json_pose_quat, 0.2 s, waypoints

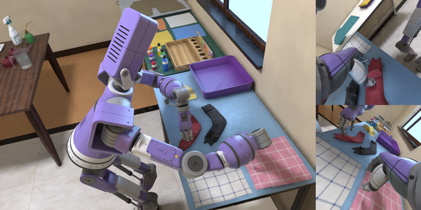R 585 -109 854, 0 0 -100, -17 99 0, 48, tips 15 15 124, 21 78 126, 4 79 125, -12 79 122. L 343 69 820, 11 14 -98, 4 99 14, 51, tips 15 -15 124, 21 -81 126, 4 -82 125, -12 -82 121. Base. Camera 302 -881 1876, -6 75 -66, 99 -3 -13
{"right": {"position": [0.585, -0.109, 0.854], "rotation": [0.001, -0.084, 0.996, 0.000], "gripper": 0.048, "thumb": [0.015, 0.015, 0.124], "index": [0.021, 0.078, 0.126], "middle": [0.004, 0.079, 0.125], "ring": [-0.012, 0.079, 0.122]}, "left": {"position": [0.343, 0.069, 0.820], "rotation": [0.055, 0.025, 0.996, 0.071], "gripper": 0.051, "thumb": [0.015, -0.015, 0.124], "index": [0.021, -0.081, 0.126], "middle": [0.004, -0.082, 0.125], "ring": [-0.012, -0.082, 0.121]}, "base": [0.000, 0.000, 0.000]}

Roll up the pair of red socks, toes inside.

{"right": {"position": [0.585, -0.108, 0.854]}, "left": {"position": [0.341, 0.068, 0.819], "rotation": [0.057, -0.046, 0.995, 0.065], "gripper": 0.052, "thumb": [0.015, -0.014, 0.124], "index": [0.021, -0.080, 0.126], "middle": [0.004, -0.080, 0.125], "ring": [-0.013, -0.081, 0.121]}, "base": [0.000, 0.000, 0.001]}
